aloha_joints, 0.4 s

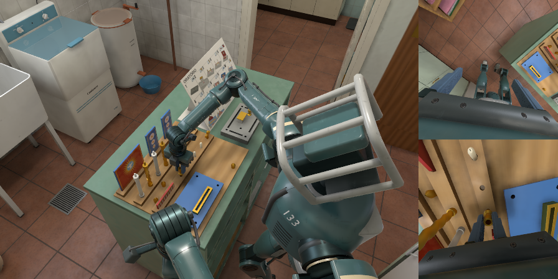R joints 99 68 -122 103 -92 66 -24, 420 -368 73, 0 0 -100, -86 51 0, 18. L joints 131 38 -102 103 -55 97 -116, 391 145 400, 0 0 -100, 0 -100 0, 110. Torso joints 438. Base. Camera 331 391 1108, -3 -66 -75, -100 5 -1
[2.293, 0.660, -1.774, 1.795, -0.967, 1.693, -2.025, 1.00, 1.721, 1.183, -2.122, 1.804, -1.614, 1.155, -0.422, 0.16, 0.438, 0.000, 0.000, 0.000]

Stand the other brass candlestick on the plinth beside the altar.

[2.293, 0.660, -1.774, 1.796, -0.967, 1.693, -2.025, 1.00, 1.774, 1.403, -2.115, 1.921, -1.662, 1.235, -0.512, 0.07, 0.438, 0.000, 0.000, 0.000]
